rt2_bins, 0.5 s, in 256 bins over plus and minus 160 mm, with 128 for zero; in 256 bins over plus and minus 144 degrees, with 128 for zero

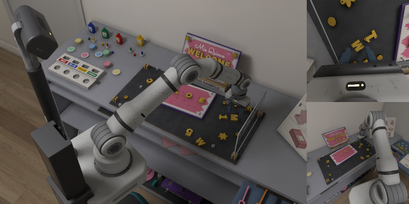R 704 -113 56, -1 0 -100, -23 97 0, 46. Base. Camera -318 -828 1487, 40 54 -74, 77 -63 -5

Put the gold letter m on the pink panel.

0 128 127 127 128 128 128 148 128 128 128
